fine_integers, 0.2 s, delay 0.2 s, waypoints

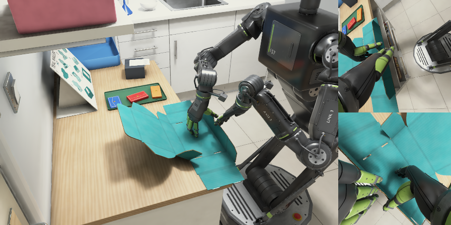R 386 -18 842, -44 -13 -89, 86 21 -46, 96, tips 15 -13 123, 22 107 124, 5 106 124, -13 107 122, -28 104 102. L 295 106 879, -9 35 -93, -24 90 36, 29, tips 55 -104 74, 27 -143 97, 5 -153 102, -13 -141 102, -41 -123 84. Base. Camera 802 831 1589, -24 -78 -59, -95 31 -3
38612,-1767,84245,-17344,-22068,5561,9600,1522,-1252,12292,2185,10713,12372,451,10561,12430,-1253,10675,12161,-2815,10440,10220,29524,10618,87926,3867,-30198,-5639,2940,5541,-10403,7417,2698,-14348,9658,464,-15338,10211,-1271,-14134,10200,-4055,-12302,8424,0,0,0

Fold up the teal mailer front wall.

37855,-2152,82645,-17684,-22452,4974,9600,1522,-1239,12336,2133,10652,12326,250,12891,11848,-1256,10666,12164,-2816,10434,10224,29194,12830,88926,3829,-30241,-5606,2956,5572,-10388,7418,2643,-14345,9623,455,-15305,10148,-2152,-14628,9356,-4031,-12251,8486,46,45,-8
